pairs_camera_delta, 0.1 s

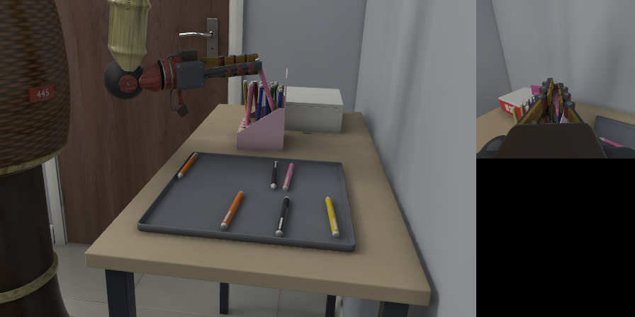R 30 -205 1000, 92 -17 34, 38 36 -85, 9. Base. Camera 347, 2 -94 -34

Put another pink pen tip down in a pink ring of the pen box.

position x=+4 y=+14 z=+9 rotation rx=-0.6 ry=-0.6 rz=-0.6 grip=-9 | base forward=+0 left=+0 turn_left=+0.0
